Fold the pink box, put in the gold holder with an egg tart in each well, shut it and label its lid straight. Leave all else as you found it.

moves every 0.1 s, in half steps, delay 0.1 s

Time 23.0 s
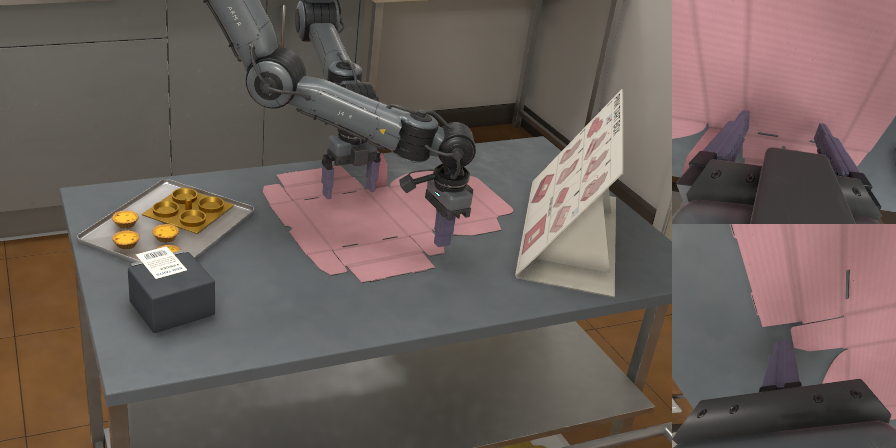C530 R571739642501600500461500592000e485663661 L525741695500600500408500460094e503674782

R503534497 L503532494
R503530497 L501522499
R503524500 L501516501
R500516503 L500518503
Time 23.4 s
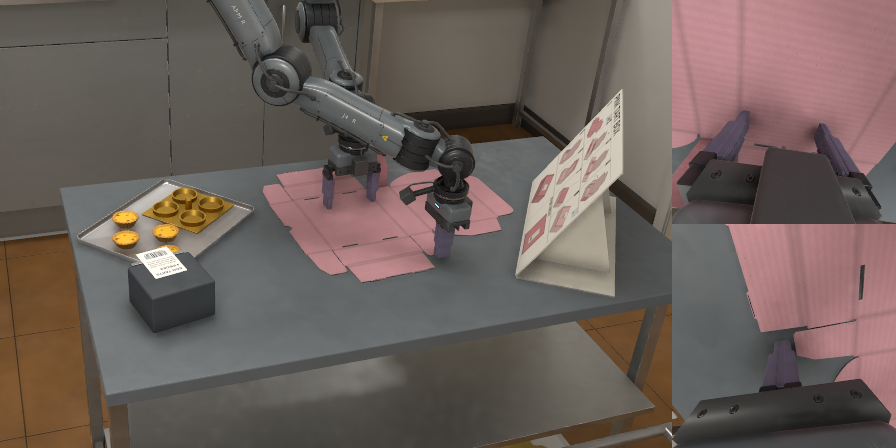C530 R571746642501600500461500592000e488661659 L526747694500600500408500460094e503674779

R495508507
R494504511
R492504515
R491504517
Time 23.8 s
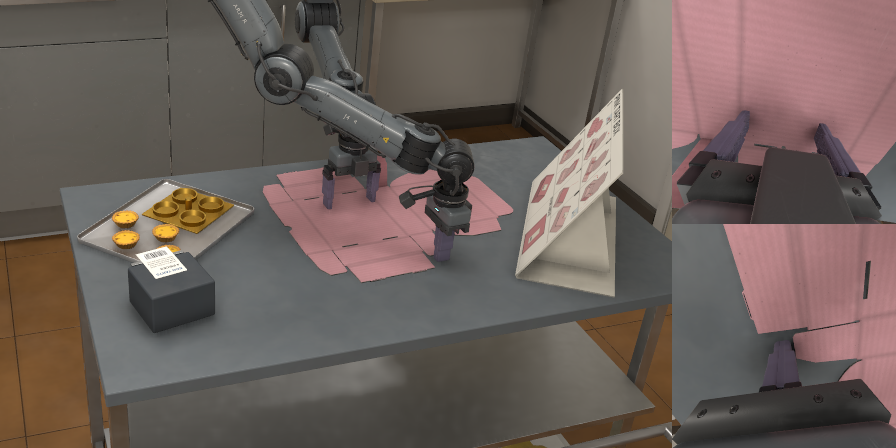C530 R572748643501600500461501592000e488661659 L526747694500600500408500460094e503674779

hold
R494502508
R494496508501500501500
R493488510
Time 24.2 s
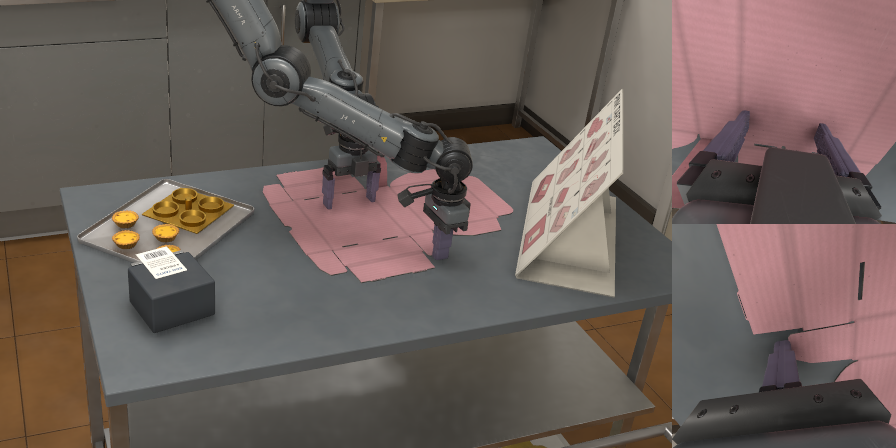C530 R571748644501600499461501592000e487661660 L526747694500600500408500460094e503674779

R494480511
R491474514
R491468517
R489466521
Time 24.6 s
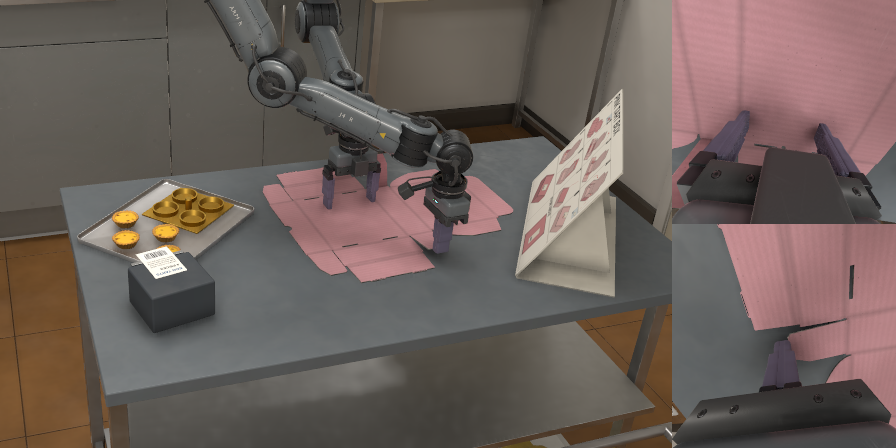C530 R571743644501600499461501592000e485663661 L526747694500600500408500460094e503674779

R486466526
R483468532
R482472536
R480478540
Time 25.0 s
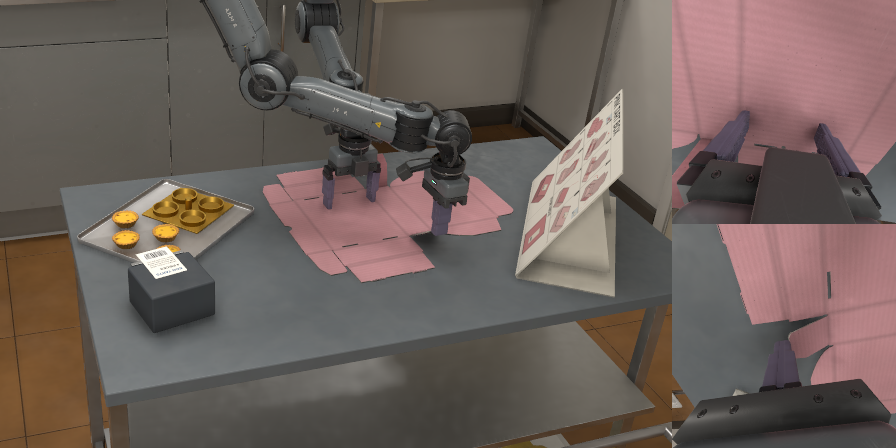C530 R569734648501600499461501592000e480665664 L526747694500600500408500460094e503674779

R477494549
R474510554
R477518549
R478528547
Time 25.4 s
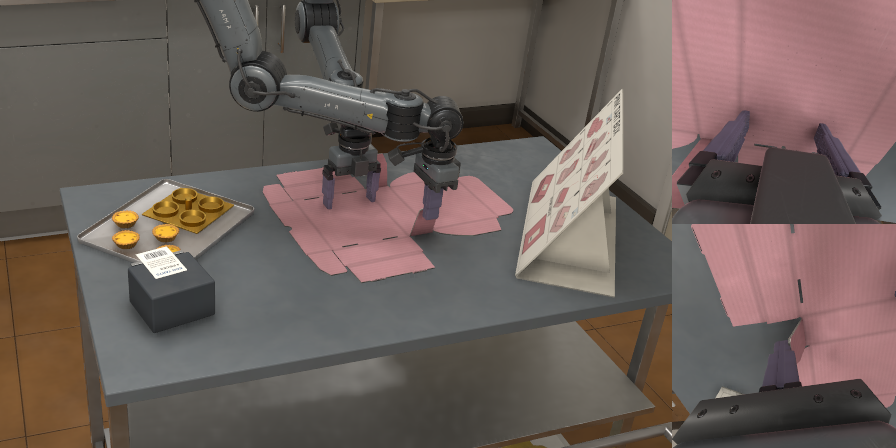C530 R565732658501600500461501592000e475668668 L526747694500600500408500460094e503674779

R480532546
R478542544
R478558544
R483560532
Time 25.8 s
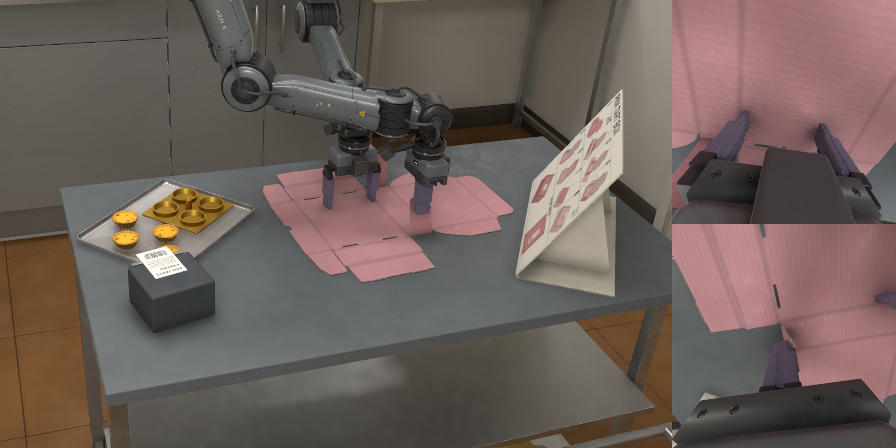C530 R561736667501600499461501592000e471670670 L526747694500600500408500460094e503674779

R495526510
R494516505
R482508495
R467502484
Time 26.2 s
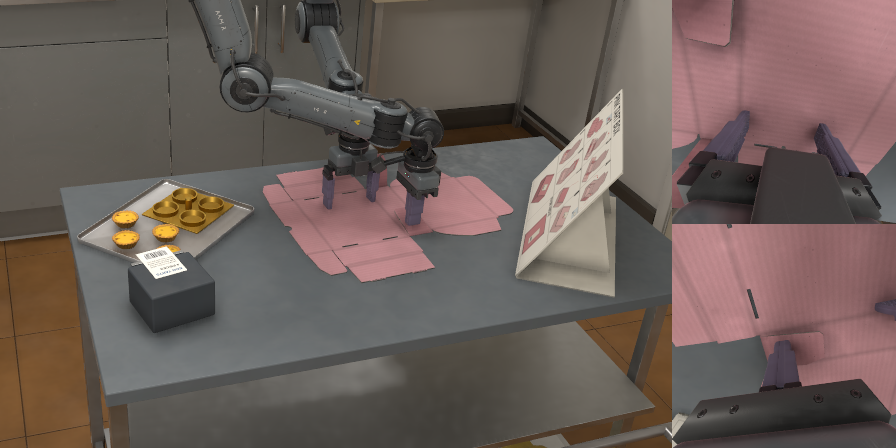C530 R559745671500600500461500592000e470670671 L526747694500600500408500460094e503674779

R453496478
R447490475500498500500
R446484468500492500500
R449480462500484500500
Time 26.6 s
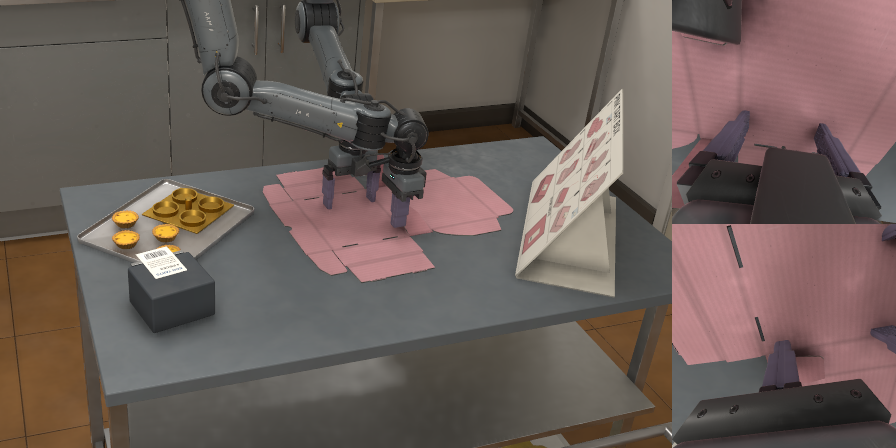C530 R549744667501600500460500592000e460673671 L526747694500600500408500460094e503674779

R456484467500474500500
R463488474499468501500
R464490479499466501500
R463494480501464501500
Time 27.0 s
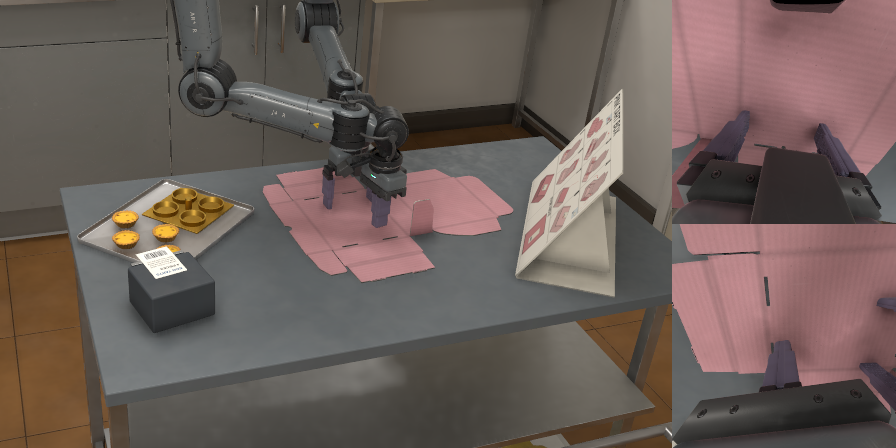C530 R540740660501600500444501583000e451674671 L526747694500600500408500460094e503674779

R461496481501464501500
R461496484500464500500
R461496484500464500500
R461496484500464500500
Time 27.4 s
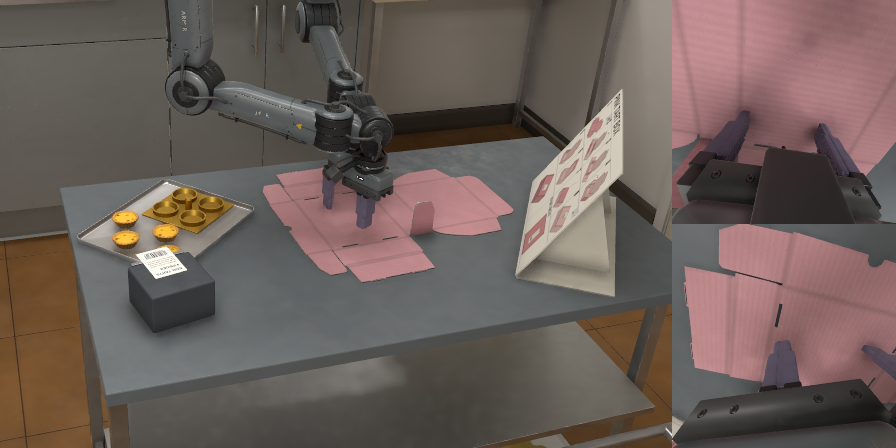C530 R531739657500600500424500565000e444674673 L526747694500600500408500460094e503674779

R461496484500466500500
R460496486500466500500
R461496487500464500500
R459498488499464501500
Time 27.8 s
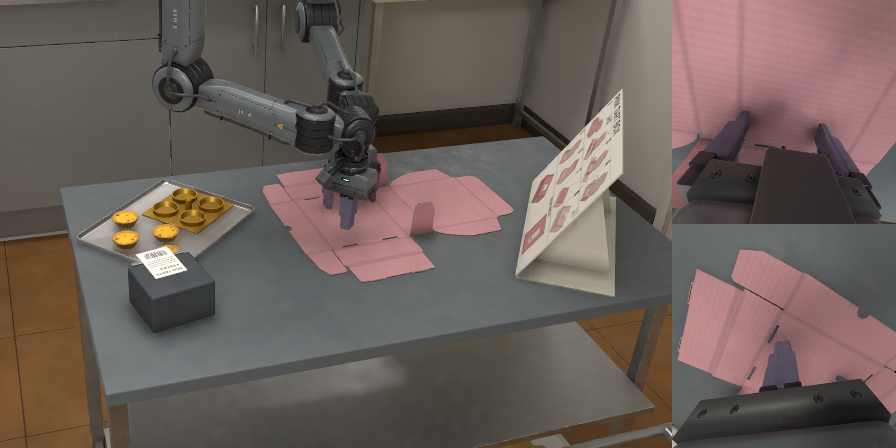C530 R522738653501600500409500542000e438674675 L526747694500600500408500460094e503674779

R458498490499466501500
R456500491500464500500
R458500495500464500500
R458498495500466500500
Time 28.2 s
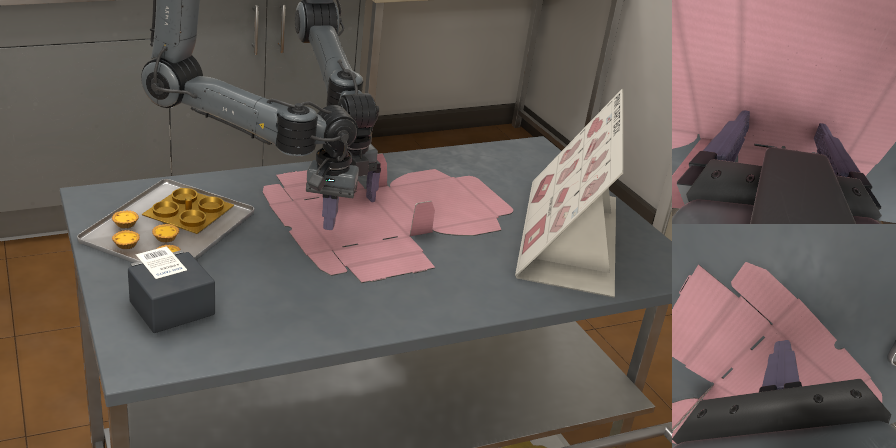C530 R513738651500600500401500515000e432673678 L526747694500600500408500460094e503674779

R458500495501466501500
R458500498501464501500
R458500498499464501500
R456500500499464501500e464490506
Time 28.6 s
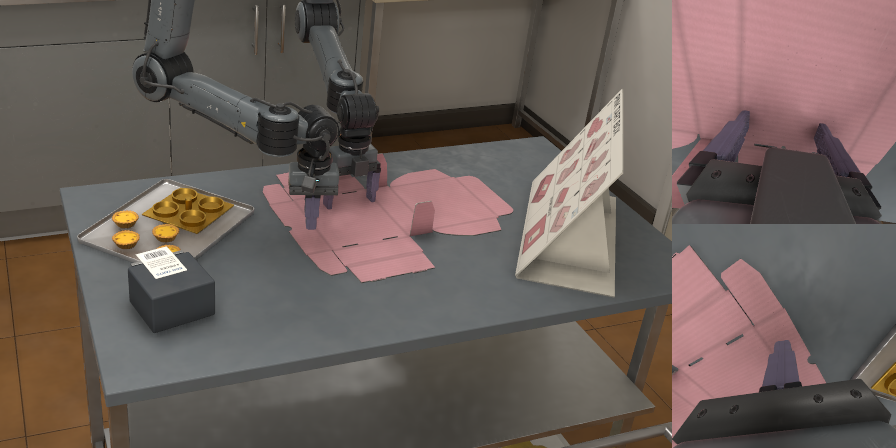C530 R504738651500600500401500488000e427672681 L526747694500600500408500460094e503674779

R458500498500464500500
R462500500500468500500
R476500498500482500500
R493500498500494500500
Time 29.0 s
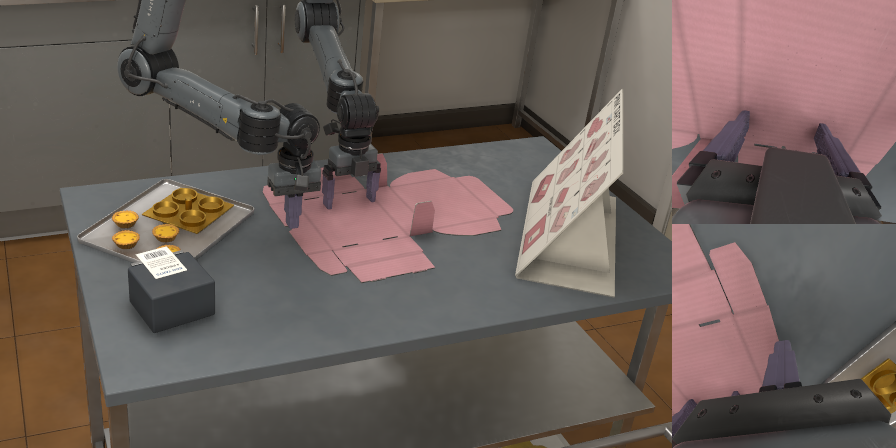C530 R495738651500600500407500462000e420670682 L526747694500600500408500460094e503674779

R500500500
hold
R500504500
R501522499
